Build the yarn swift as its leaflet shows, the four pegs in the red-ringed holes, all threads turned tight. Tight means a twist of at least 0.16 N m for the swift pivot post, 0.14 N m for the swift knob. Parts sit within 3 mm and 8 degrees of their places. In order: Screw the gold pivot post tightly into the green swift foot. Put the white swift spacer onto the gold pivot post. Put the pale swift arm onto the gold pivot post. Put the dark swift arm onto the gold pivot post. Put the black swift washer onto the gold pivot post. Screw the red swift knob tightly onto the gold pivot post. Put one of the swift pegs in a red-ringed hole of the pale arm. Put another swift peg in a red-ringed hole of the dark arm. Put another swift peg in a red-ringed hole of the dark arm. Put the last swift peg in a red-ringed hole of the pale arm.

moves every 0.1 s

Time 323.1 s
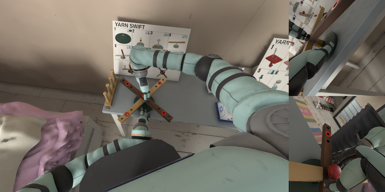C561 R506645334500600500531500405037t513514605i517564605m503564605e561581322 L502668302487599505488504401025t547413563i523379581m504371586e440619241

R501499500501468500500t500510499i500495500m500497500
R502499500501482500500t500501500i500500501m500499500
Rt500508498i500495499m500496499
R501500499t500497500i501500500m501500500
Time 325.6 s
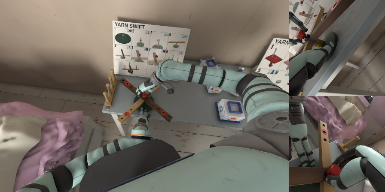C561 R506645333501600500400501498023t514524604i517559605m503558605e595586308 L502668302487599505488504401025t547413563i523379581m503371586e440619241

R500500499500553501500e507522478 Lm504514513
R500501499500554501500
R499500500501554500500
R500500501501553500500
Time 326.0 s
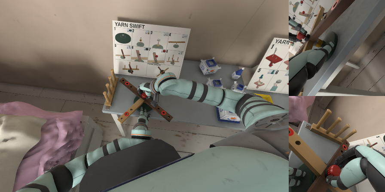C561 R506645333500600499430501572023t513523604i517558604m503558605e596599295 L502668302487599505488504401025t547413563i523379581m504371585e440619241

R501500501501545500500
R501500501501533499500t500516495i500493498m501494498 Lm503515513
R501500501501517499500t500506499i500497500m500498500
R501500501501505499500t500499500i500501500m500501500
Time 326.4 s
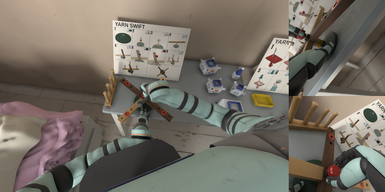C561 R506645333499600500464500593024t512523604i518558605m503559605e587611286 L502668302487599505488504401025t547413563i523379581m504371586e440619242

Ri500501500
Rt500499500i500502500m500502500
Rt500499500i500503500m500503500
Rt500495500i500506500m500505500
Rt500493500
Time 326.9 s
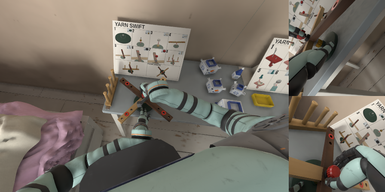C561 R506645333500600500465500594031t513518605i518562605m503562605e586611286 L502668302487599505488504401025t547413563i523379581m504371586e440619241

Ri500502501
R502500499500499500500t500498500
R502500499500489500500
R502500500500477500500
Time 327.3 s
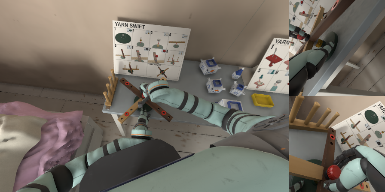C561 R506645333500600500462500592039t513514605i518565606m503565605e588610287 L502668302487599505488504401025t547413563i523379581m504371586e440619241

R502500500499464500500 Lm503514513
R502500499499452500500
R503500499499446500500
R504499501499446501500
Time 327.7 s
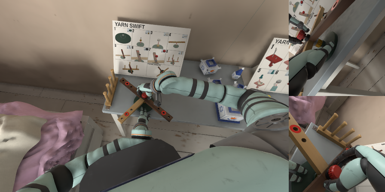C561 R506645332502600500410501544038t513514605i518564606m503565605e598593300 L502668302487599505488504401025t547413563i523379581m504371586e440619241

R504498502499447501500e489468533
R503498503499446501500e477483527
R501498502499446501500
R500498501498446501500
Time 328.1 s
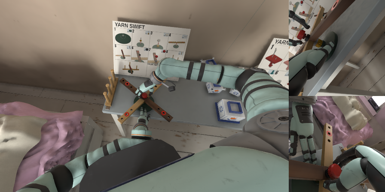C561 R507645334501600501406501465038t513514605i518564606m503565605e592584312 L502668302487599505488504401025t547413563i523379581m504371586e440619241

R501499500498446500500
R501499500499446500500
R500499500500445500500
R500499500500445500500
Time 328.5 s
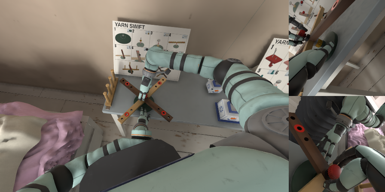C561 R507645334500600500463500407038t513514605i518564606m503565605e574582320 L502668302487599505488504401025t547413563i523379581m504371586e440619241

R501499500500446499500
R501498500500447499500t500503500i500498500m500498500
R500499500500456499500t500506499i500496499
R500499500500468499500t500502500i500498500
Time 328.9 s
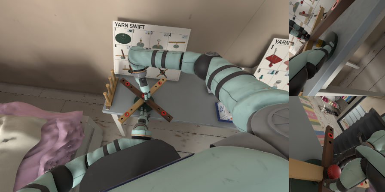C561 R506645334500600500537500407034t513516604i518562605m503563605e558580323 L502668302487599505488504401025t547413563i523379581m504371586e440619241

R501499500500482500500m500499500
R502499500500494500500 Lm503515513
R502500499
Rt500502500i500497500m500498500
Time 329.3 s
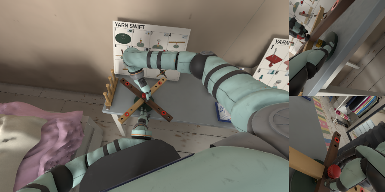C561 R506645334500600500552500415033t513517605i518562606m503562605e555579323 L502668302487599505488504401025t547413563i523379581m504371586e440619241

Rt500505500i500494500m500495500
Rt500505500i500494500m500495500 Lm503514512
Rt500505500i500499500m500495500
Rt500505500m500500499
Rt501506498i500492498m500498499
